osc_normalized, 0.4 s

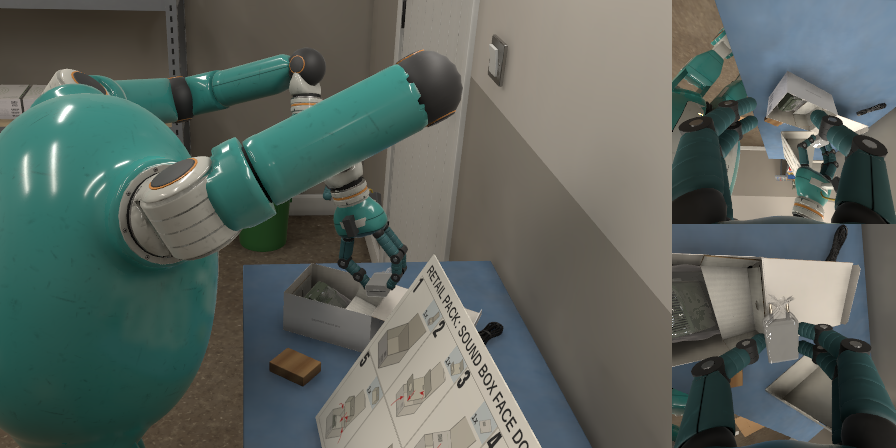R 408 -145 134, 22 -31 -92, 52 -76 38, 30, tips 0 -26 145, 12 21 146, -12 21 146. L 415 103 192, -21 -39 -90, 87 -49 0, 59, tips 0 39 145, 12 -38 146, -12 -38 147. Base. Camera -324 -1064 834, 51 73 -46, 83 -55 4

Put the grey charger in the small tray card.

[-0.105, 0.323, -0.011, -0.035, -0.013, -0.020, 0.76, 0.000, 0.000, 0.000, 0.000, 0.000, 0.000, 0.000, 0.000, 0.000, 0.000, 0.000, 0.000, 0.000, 0.000, 0.000, 0.05, 0.000, 0.000, 0.000, 0.000, 0.000, 0.000, 0.000, 0.000, 0.000, 0.000, 0.000, 0.000]
